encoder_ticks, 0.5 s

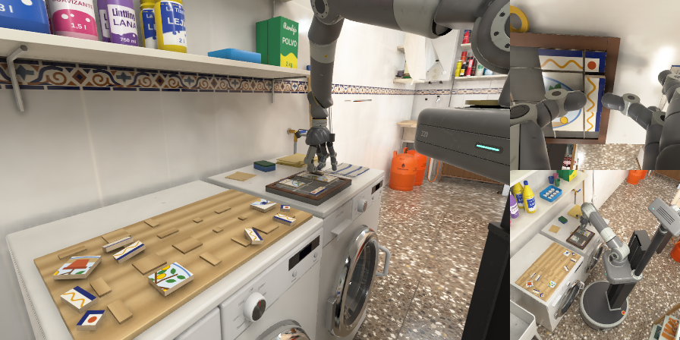R joints 53 63 -35 82 27 57 13, 222 -615 45, -1 0 -100, -63 -78 1, 19, tips 0 -23 158, 30 95 176, 0 19 160, -30 94 176. Torso joints 875. Base. Camera 425 402 324, 5 -96 -27, -100 -4 -1
2645,2764,1650,2978,2353,2694,2197,19,0,-23,158,30,95,176,0,19,160,-30,94,176,875,0,0,2048

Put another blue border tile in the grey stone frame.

2645,2765,1652,2984,2362,2681,2197,4,0,-18,155,30,95,176,0,9,155,-30,94,176,875,0,0,2048
